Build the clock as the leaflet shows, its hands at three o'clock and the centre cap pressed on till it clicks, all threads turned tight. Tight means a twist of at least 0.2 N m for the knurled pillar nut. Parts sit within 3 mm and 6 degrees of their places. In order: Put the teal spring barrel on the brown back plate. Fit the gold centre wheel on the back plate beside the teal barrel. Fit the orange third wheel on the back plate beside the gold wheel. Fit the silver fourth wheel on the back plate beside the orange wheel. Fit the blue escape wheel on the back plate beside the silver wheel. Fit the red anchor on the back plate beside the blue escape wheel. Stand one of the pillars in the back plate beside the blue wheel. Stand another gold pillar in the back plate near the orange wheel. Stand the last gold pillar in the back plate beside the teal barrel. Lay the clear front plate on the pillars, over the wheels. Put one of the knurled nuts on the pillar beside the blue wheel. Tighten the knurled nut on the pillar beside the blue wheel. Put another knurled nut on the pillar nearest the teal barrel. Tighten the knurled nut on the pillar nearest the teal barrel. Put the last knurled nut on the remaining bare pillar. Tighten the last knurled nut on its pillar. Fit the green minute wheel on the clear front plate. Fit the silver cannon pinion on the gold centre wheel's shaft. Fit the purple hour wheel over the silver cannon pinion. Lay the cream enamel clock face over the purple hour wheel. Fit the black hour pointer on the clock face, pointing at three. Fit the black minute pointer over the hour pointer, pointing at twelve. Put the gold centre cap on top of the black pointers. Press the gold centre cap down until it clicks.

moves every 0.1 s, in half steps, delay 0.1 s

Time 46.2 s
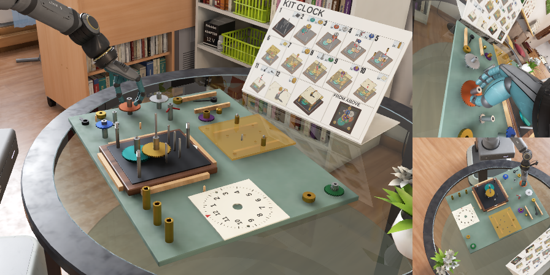C529 R449642563500600500599500486021t512522604i520556605m506556606e377558512

Rt500504500i500494500m500494499
Rt500504500i500495500m500494499
Rt500504500i500494500m500494500
Rt500504500i500494500m500495500
Rt500504500i500494500m500495500
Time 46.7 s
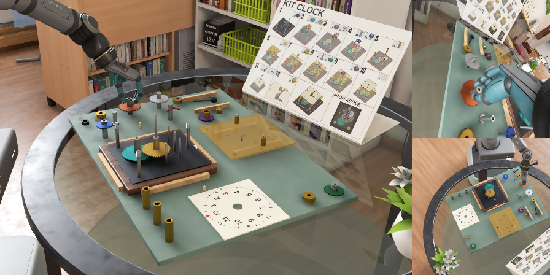C529 R449642563500600500599500486009t512527605i520549606m506548606e377558512

Rt500502499i500498499m500499499
Rt501507498i499497498m499498498
Rt501511496i498496497m499497497
Rt502512496m499496498
R500494498i499495498m500495498
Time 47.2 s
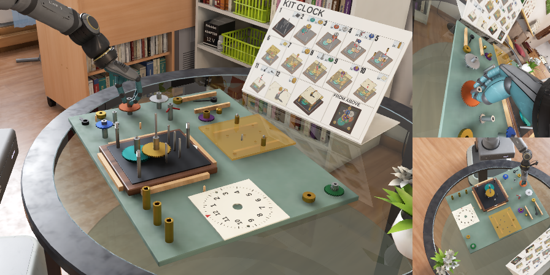C529 R449642563500600500599500486006t513529604i520548605m505547605e377558512

R500488498t501510497i499494498
R502478498t500509497
R502470500
R502460500
R500450500
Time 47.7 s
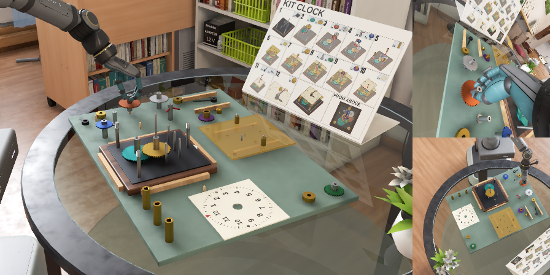C529 R449639563500600500599500487005t513529604i520548605m505547605e376558512

R504442487
R515438467
R526440439
R538446411
R545450391
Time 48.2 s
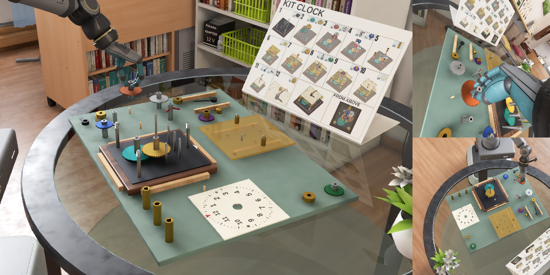C529 R452626555500600500599500487005t513529604i520548605m505547605e369555508

R549454382
R551454380
R551454382
R551452380
R551452380
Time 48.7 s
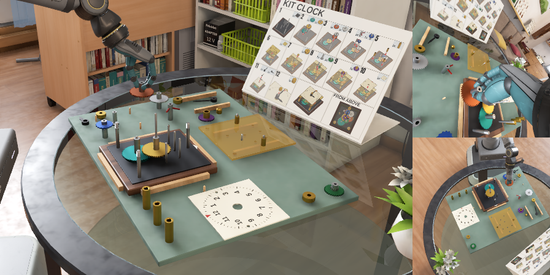C529 R463617531499600500599501487005t513529604i520548605m505547605e365554503

R551454380
R549454380
R549466380500502498500
R549486380
R543518395
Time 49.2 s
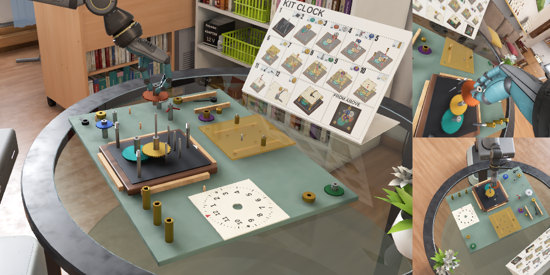C529 R472609508500600500599500486005t513529604i520548605m505547605e368554500

R534552421t499509497
R520570452
R509572478
R503554491
hold
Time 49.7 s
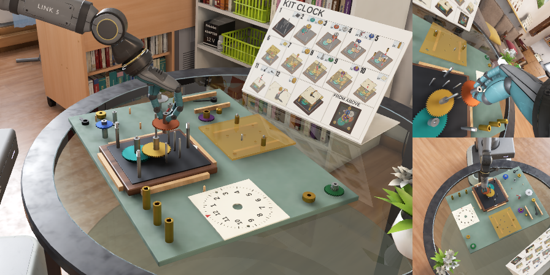C529 R478620495500600500599500486005t512529604i520548605m505547605e375556497

R500510500
R500502500
hold
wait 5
R502506500
R502514500
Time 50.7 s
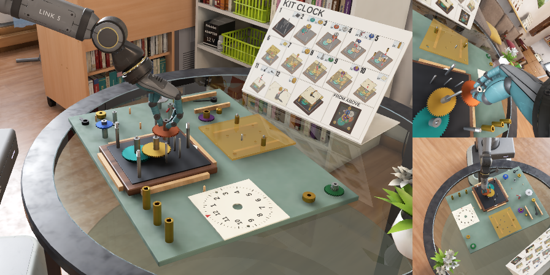C529 R478622495500600500599500486005t512529604i520548605m505547605e375557497

R502520500
R500518500
R500512500
hold
hold
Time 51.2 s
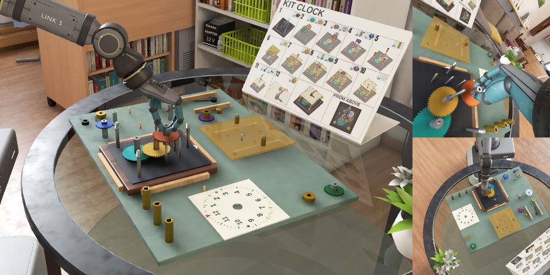C529 R478626495500600500599500486005t512529604i520548605m505547605e376557497

hold
hold
R500512500
R498528502
R498546502
R498554502500498500500
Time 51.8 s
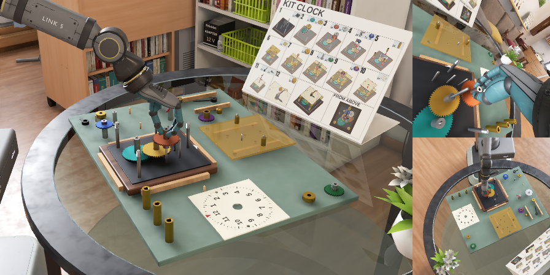C529 R478629495500600500599500486005t512529604i520548605m505547605e377557497

R500552500
R500542500
R500526500
hold
hold
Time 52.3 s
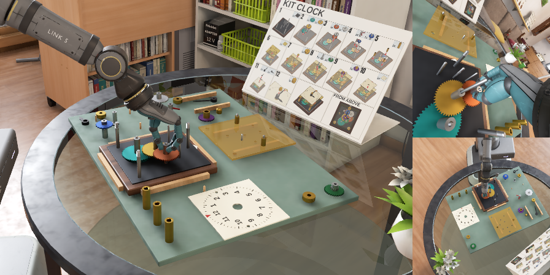C529 R478638496500600500599500486006t512529604i520548605m505547605e380558497

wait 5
Rt500507498i499496499m500497499
Rt500502500i500499500m500499500
Rt500499500i500501500m500501500
Rt500499500i500501500m500501500
Rt500498500i500502500m500502500
Rt500498500i500503500m500503500
Rt500494500i500507500m500508500
Rt500492500i500509500m500511500
Rt501494500
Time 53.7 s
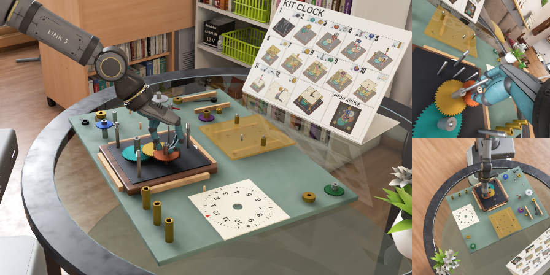C529 R478638496500600500599500486020t512523604i520555605m505555605e380558497

Rm500505500
Rm500501500
hold
R500496498
R500476498
R500454500
R500432500
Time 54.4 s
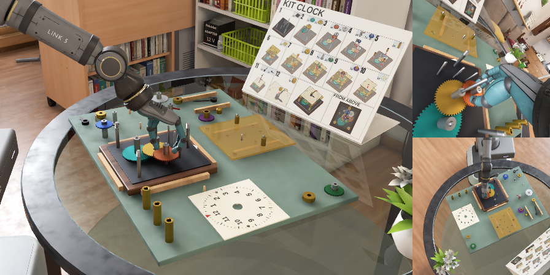C529 R478637496500600500599500486027t513519604i520559605m505560605e380558497

R500422500
R500416500
R501418504
R497434529
R494454560
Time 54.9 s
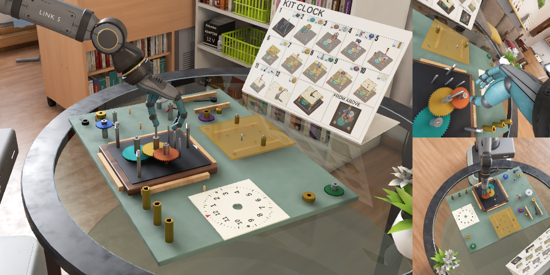C529 R478622496500600500599500486027t513519604i520559605m505560605e375556497

R488482597
R485504618
R483518631
R484524634
R484528634
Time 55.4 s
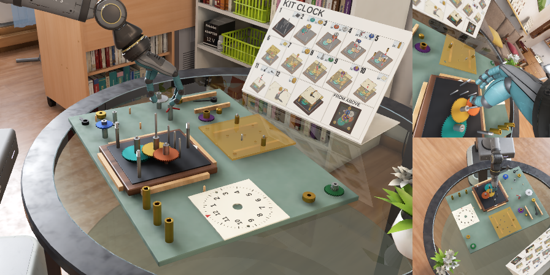C529 R475618517500600500599500486027t513519604i520559605m505560605e374556502

R484528634
R484530634
R484528634
R484530634e539524538
R484528633
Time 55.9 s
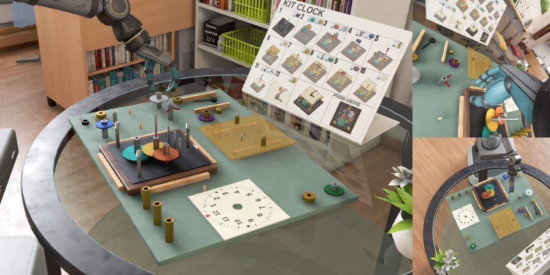C529 R471624546500600499599500486027t513519604i520559605m505560605e379559510

R483528631
R484526624
R488530597
R492530564
R495524531
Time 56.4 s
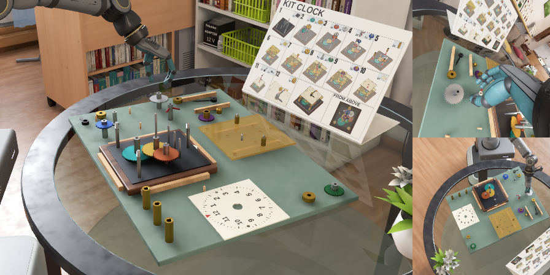C529 R468630571500600499599500486027t513519604i520559605m505560605e387566520

hold
hold
hold
hold
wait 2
R501514496
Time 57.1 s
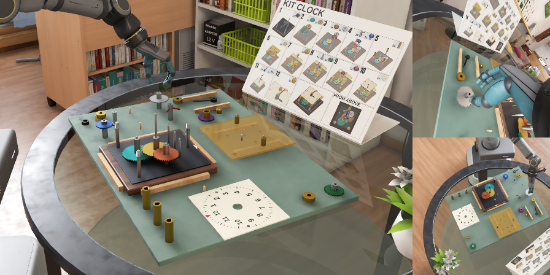C529 R468632574500600500599500486027t513519604i520559605m505560605e387566521

R501528494
R501538494500502502500
R501538496
R501534496
R500530498
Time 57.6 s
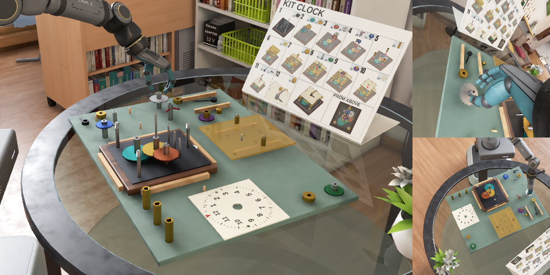C529 R468639573499600500599501485027t513519604i520559605m505560605e388567522

R500518500
hold
hold
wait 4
Rt500505500i500495500m500495500
hold
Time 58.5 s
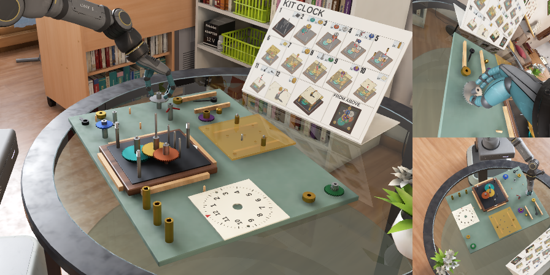C529 R468642573499600500599501486026t513520604i520558605m505559605e389568522

Ri500494500m500495500
Rt500504500i500494500m500495500
Rt500503500i500494500m500495500
Rt500503500i500494500m500495500
Rt500504500i499494500m500495500
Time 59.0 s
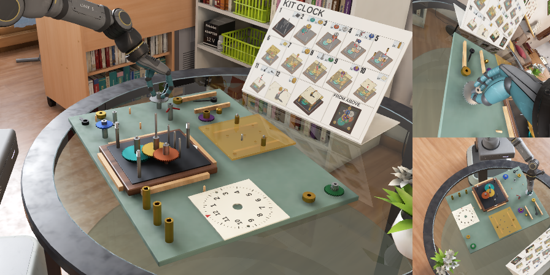C529 R468642573499600500599501486012t513526604i521550606m505551605e389568522

Rt500504500i499494500m500495500
R500500498t500499500i499499499m500495500
hold
Rt500506499i499495499m500499499
Rt501511497i499494498m500499498
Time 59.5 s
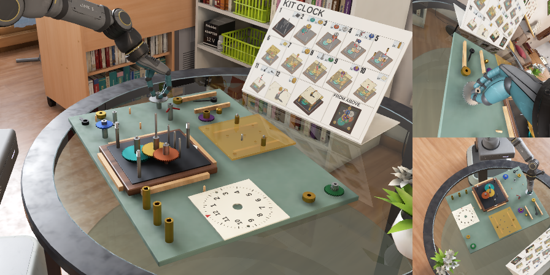C529 R468642573499600500599501486008t513526605i520547606m506546606e389568522

R500496498t500509498i500494499
R500490498i499495498
R502480498
R502468500m499497499
R502458500t501507498
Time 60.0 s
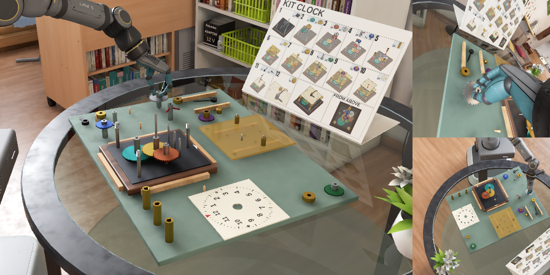C529 R468639573499600500599501485006t512528604i520546606m505547605e388567522

R500448500i499495498
R502446488t502508497i499494498
R509446466500504500500t502509497m500496498
R515452435500508500500
R523464405500514500500t501508498
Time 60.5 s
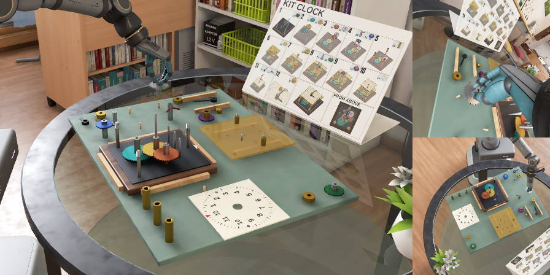C529 R469629569499600500599501484005t513529604i521546606m505547605e386565519

R527472384500516500500
R530478373500518500500
R529478371500518500500
R529478371500518500500
R529478371500518500500
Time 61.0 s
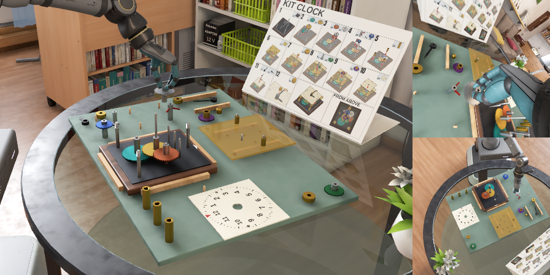C529 R475624543500600500596500472005t513528604i521546606m505546605e382560510

R530480373500518500500
R529480371500518500500
R529484371498518500500
R529486371498518500500
R530490375500518500500
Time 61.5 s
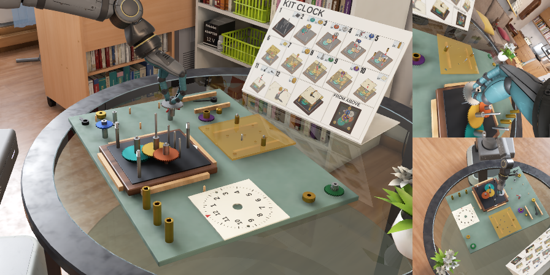C529 R480620519500600500592500461005t513528604i521546606m505546605e381559505

R527498392500514500500
R519508422500510500500
R511512454
R505508479500504500500
R501504492
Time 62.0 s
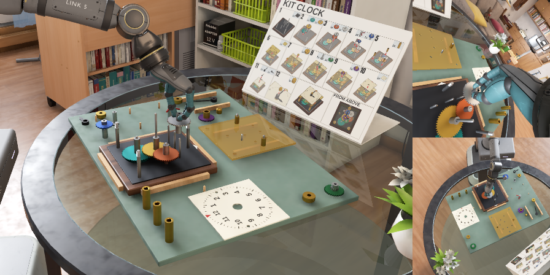C529 R485621501499600500589501453005t513528604i521546606m505546605e384560501

hold
hold
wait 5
R504506501499500496500
R505514503501500494500
R505520503
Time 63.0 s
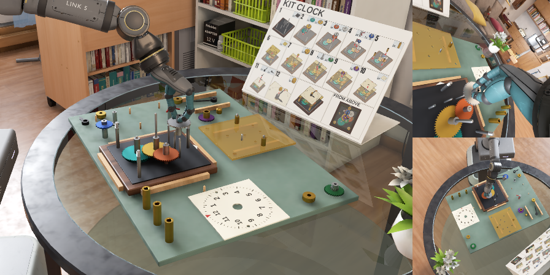C529 R485622501500600500588500453005t513528604i521546606m505546605e384561501

R502520500
R502514500
hold
hold
hold
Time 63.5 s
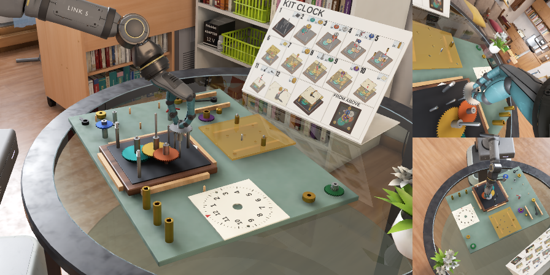C529 R486625501502600501588498453005t513528604i521546606m505546605e385561502

hold
R498512498
R496526499
R496546499i498493498m500497499
R498554498
R498552498e512506496
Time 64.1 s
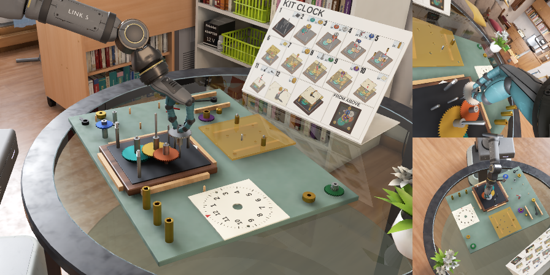C529 R485630501502600501588498453005t513528604i521546606m505547605e385561502

R500542498
R500526500
hold
hold
hold
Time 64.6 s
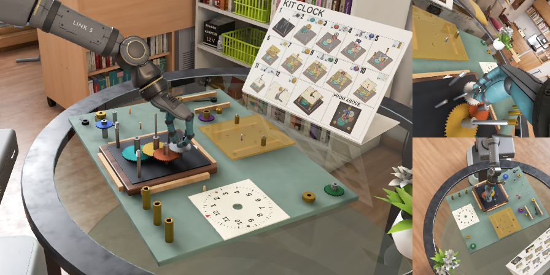C529 R485637501502600501588498453005t513528604i521545606m505547605e387562502

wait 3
Rt500504499i499497499m500498499
Rt500499500i500499500m500499500
Ri500501500m500501500
Rt500498500i500502500m500502500
Rt500498500i500502500m500503500
Rt500497500i500503500m500503500
Rt500492500i499512499m500510500
Rt501492500i499512499m500510500
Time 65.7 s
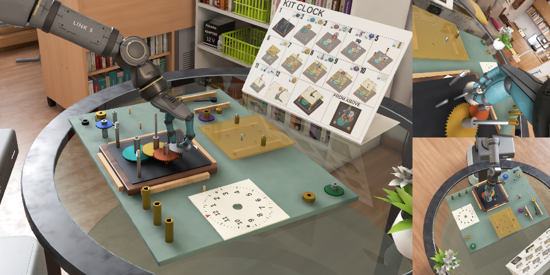C529 R485637501502600501588498453012t512524604i521549606m505550605e387562502

Rt501495500
Rt500499500
hold
hold
R500490498
R500472498
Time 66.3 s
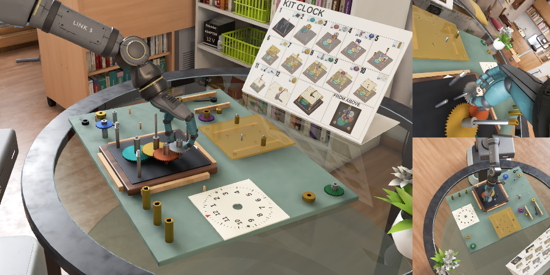C529 R485637501502600501588498453028t512519605i520560605m505560606e387562502

R500452498
R500436500
R500428500
R500426500
R500430500
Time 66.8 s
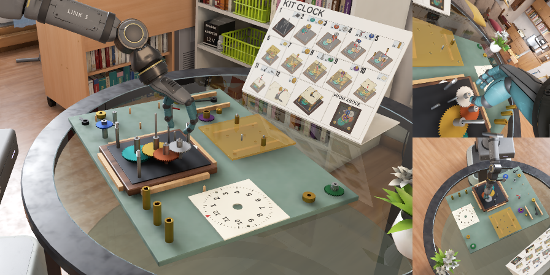C529 R485625501502600501588498453028t512519605i520560605m505560606e384560501

R500440500
R500456500
hold
hold
hold
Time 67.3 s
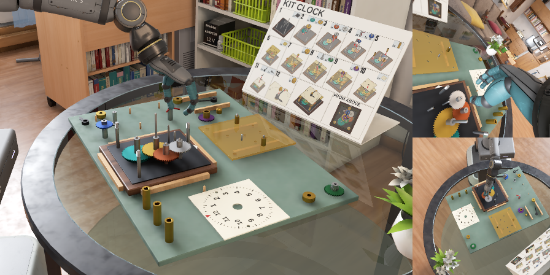C529 R485616501502600501588498453028t512519605i520560605m505560606e382560501

hold
hold
hold
R502502500
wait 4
Rt500497501i499504501m500497498
Rt500488502i498514502m499485488
Rt500478500i495523500m499480474
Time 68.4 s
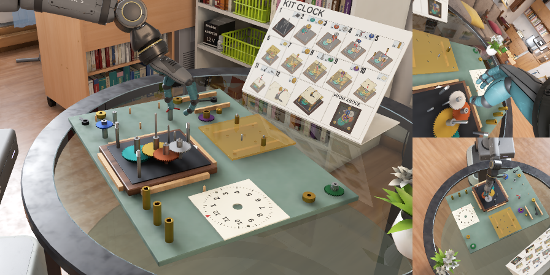C529 R485616501502600501588498453032t512515606i519565607m505555602e383560501

Rt500475498i494524497m500481463
Rt501481497m501490472
hold
Rm501499495
Ri499501500m500501496
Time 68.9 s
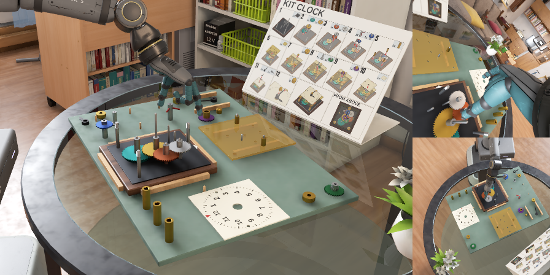C529 R485616501502600501588498453059t513490603i513588604m505536566e383560501

Rt500499500m500501497
Rt500503501i500496501
R485504509t500509500i500489498
R463512522t500511496i500489496
R434522541t500511492i500488489
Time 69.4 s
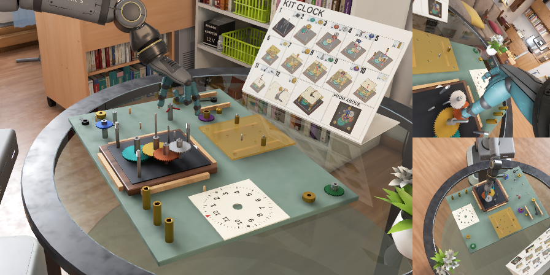C529 R483617503502600501588498453047t513498604i513579603m505537563e381559501

R408530556t500512487i500489488
R393536566t500512490i500489492
R386538570500500502500t500512493i501490496
R384540572499500504500t501509497
R384540572i501495500
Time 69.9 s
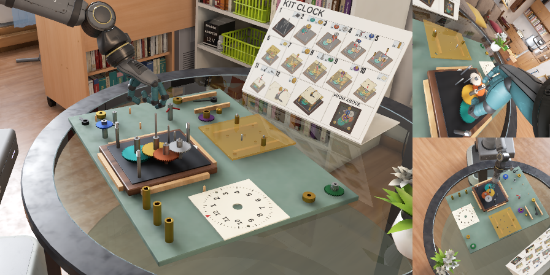C529 R462624516502600500588498453022t514515591i514562591m505537563e365554503

R384540572t500503500i500495500
R388540569
R406540556501500504500
R434540539t500502500
R463530522t500500499
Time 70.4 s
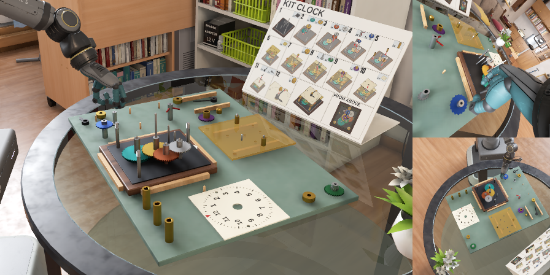C529 R441632528501600500588499453017t514518591i514558591m505537563e355553503

Rt500501499i500497499m500500499
Rt500502500i500500501m500500499
Rt500501500i500498500
Ri500502500m500500501
Rt501501500i500501500m500500501
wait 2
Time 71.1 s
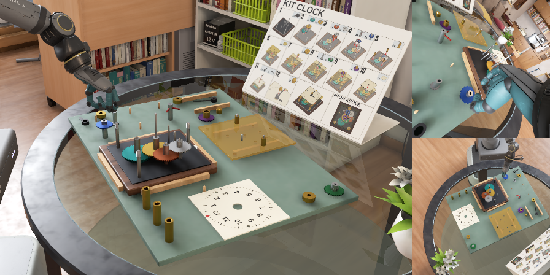C529 R438635530500600500588500453014t514521590i514558592m505537563e354553503

hold
R500516498
R500530498
R498540498
R500540498
R500536498
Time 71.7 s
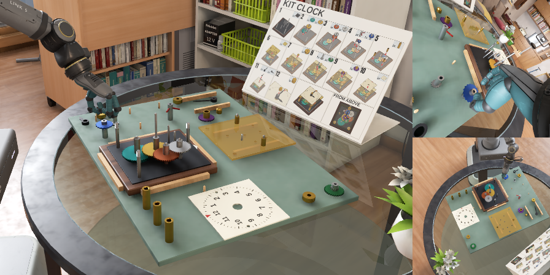C529 R438640530500600500588500453013t514521590i514558592m505537563e356553503

R500530500
R500520500
hold
hold
hold
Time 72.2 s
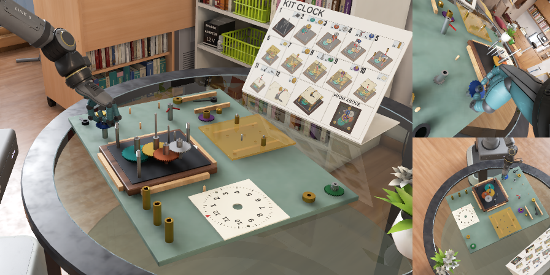C529 R438644530500600500588500453013t514521590i514558591m505537563e359553504

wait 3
Rt500505500i500495500
hold
Ri501495500
Ri500495500
Ri500495500
Rt500501500i500495500
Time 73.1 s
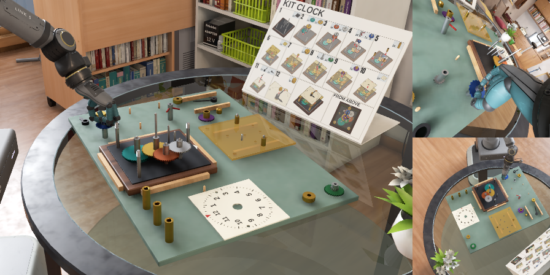C529 R438644530500600500588500453006t515526590i515552591m505537563e359553504

Rt500497500i501495500
Rt500500499i500499499m500500499
Rt500503498i500498498m500500497
Ri500499499
R500496500t500505499i500498499m500500497
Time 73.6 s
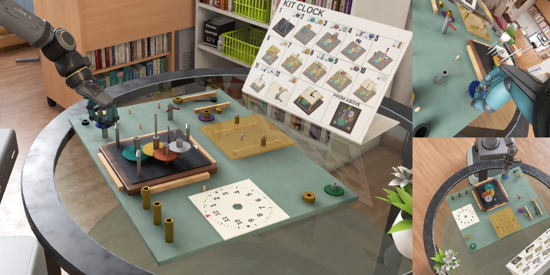C529 R438644530500600500588500453005t514525590i515548591m505537562e359553504

R500490500t501504499m500500497
R500480500i501497499
R502474500m500500497
R502464498i501496499
R502456498
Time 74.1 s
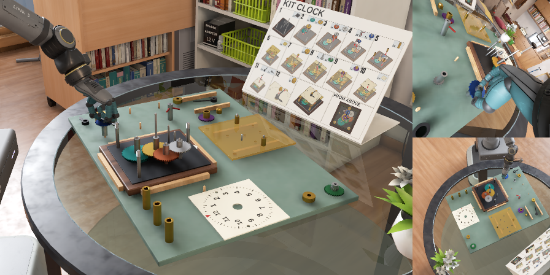C529 R438642530500600500588500453003t515527590i516549591m505537557e358553504

R511450494t500504499m500500498
R528448485
R554452473
R580458458
R599466449
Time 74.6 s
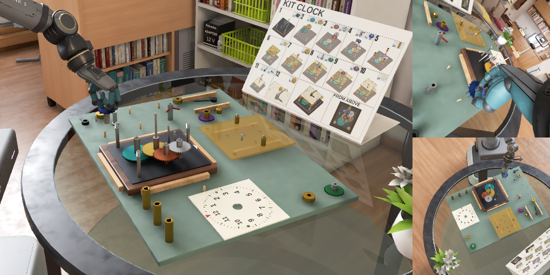C529 R443632527500600500588500453003t514527590i516548592m505537554e357553503

R610470443
R612472443
R612472443
R610474445
R609476445
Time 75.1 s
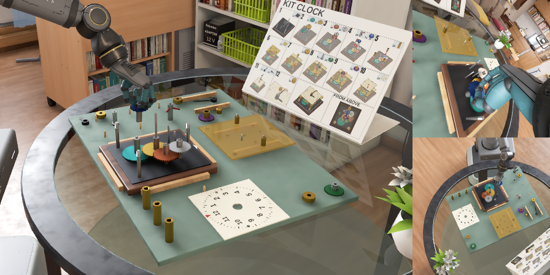C529 R466625516499600500588501453003t514527590i516548592m505537554e372555503

R594488454
R569502464
R541510479
hold
hold
